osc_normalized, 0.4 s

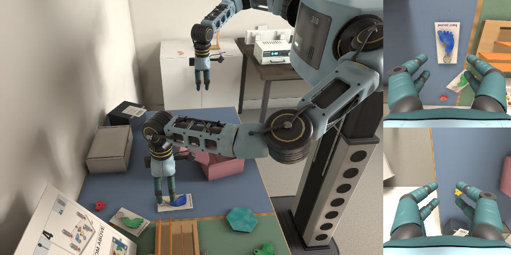R 406 -282 151, 0 0 -100, 0 100 0, 32, tips 19 -24 131, 19 24 131, -19 24 131, -19 -24 131. L 563 224 77, 0 0 -100, -4 100 0, 70, tips 18 43 131, 19 -44 131, -19 -43 131, -19 43 131. Base. Camera 507 770 690, -4 -81 -59, -100 6 -2

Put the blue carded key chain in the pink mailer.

[-0.002, 0.003, 0.002, 0.000, 0.000, 0.000, 0.43, 0.000, 0.000, 0.000, 0.000, 0.000, 0.000, 0.000, 0.000, 0.000, 0.000, 0.000, 0.000, 0.003, 0.000, -0.050, 0.000, 0.000, 0.000, -0.22, 0.000, -0.019, 0.000, 0.000, 0.017, 0.000, 0.000, 0.017, 0.000, 0.000, -0.016, 0.001, 0.000, 0.000, 0.000]
